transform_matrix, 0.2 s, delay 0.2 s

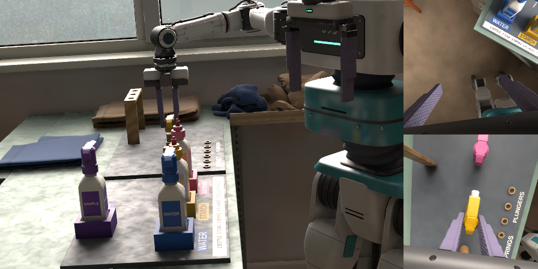R 245 -579 104, 0 -1 -100, -82 58 -1, 30. L 361 187 333, 0 0 -100, 0 -100 0, 128. Base. Camera 1236 1092 610, -53 -80 -27, -82 57 -6
right matrix: -0.578 -0.816 0.001 0.245 -0.816 0.578 -0.007 -0.579 0.005 -0.005 -1.000 0.104; gripper: 0.030
left matrix: 1.000 0.001 0.000 0.361 0.001 -1.000 0.000 0.187 0.000 0.000 -1.000 0.333; gripper: 0.128
base: 0.000 0.000 0.000

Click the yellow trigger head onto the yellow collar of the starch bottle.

right matrix: -0.578 -0.816 0.000 0.274 -0.816 0.578 -0.004 -0.519 0.003 -0.002 -1.000 0.162; gripper: 0.020
left matrix: 1.000 0.001 0.000 0.361 0.001 -1.000 -0.001 0.187 0.000 0.001 -1.000 0.333
